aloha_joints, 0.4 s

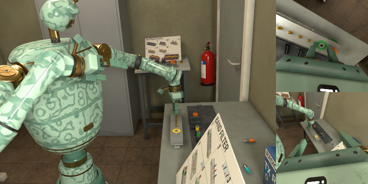R joints 64 46 -34 134 -107 69 -42, 378 -51 1276, 24 90 -36, 90 -8 42, 110. L joints 6 71 -14 107 98 -100 90, 358 459 909, 1 0 -100, -62 78 0, 36. Torso joints 390. Camera 879 -627 1469, -54 77 -34, 83 54 -10
[0.100, 1.232, -0.246, 1.864, 1.714, -1.753, 1.570, 0.33, 1.112, 0.806, -0.591, 2.341, -1.876, 1.206, -0.726, 1.00, 0.390]

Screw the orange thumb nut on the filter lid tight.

[-0.163, 1.380, -0.105, 1.888, 1.728, -1.552, 1.474, 0.34, 1.111, 0.805, -0.592, 2.338, -1.875, 1.206, -0.728, 1.00, 0.390]
